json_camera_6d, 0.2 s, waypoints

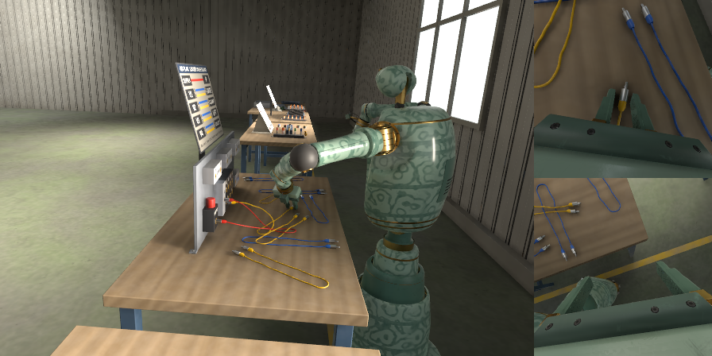R 436 -168 2020, -43 84 33, 20 -26 94, 110. L 108 121 1653, 25 65 72, 89 15 -44, 28. Base. Camera 1429, 4 -96 -27
{"right": {"position": [0.436, -0.168, 2.020], "rotation": [-0.878, -0.475, 0.060, 0.205, -0.260, 0.944], "gripper": 0.110}, "left": {"position": [0.108, 0.121, 1.653], "rotation": [0.394, -0.748, 0.534, 0.885, 0.154, -0.438], "gripper": 0.028}, "base": [0.000, 0.000, 0.000]}

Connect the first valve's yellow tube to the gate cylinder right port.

{"right": {"position": [0.436, -0.168, 2.020], "rotation": [-0.878, -0.475, 0.060, 0.205, -0.259, 0.944], "gripper": 0.110}, "left": {"position": [0.107, 0.125, 1.653], "rotation": [0.394, -0.747, 0.535, 0.886, 0.155, -0.437], "gripper": 0.028}, "base": [0.000, 0.000, 0.000]}
